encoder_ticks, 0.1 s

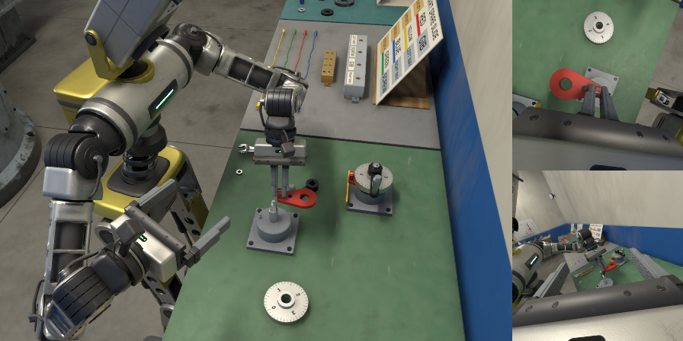R joints 13 46 36 117 -50 87 -28, 337 -274 1254, 29 96 -7, 95 -29 -8, 110. L joints 60 19 -56 114 -113 99 6, 387 -12 1037, 11 -35 -93, -96 -29 -1, 10. Torso joints 471. Base. Camera 614 -645 1780, -29 64 -71, 93 37 -4
2197,2571,2457,3377,1475,3033,1728,110,2727,2269,1412,3345,762,3176,2115,10,471,0,0,2048

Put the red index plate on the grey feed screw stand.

2197,2572,2457,3377,1475,3032,1729,110,2755,2288,1372,3447,812,3168,2180,0,470,0,0,2048
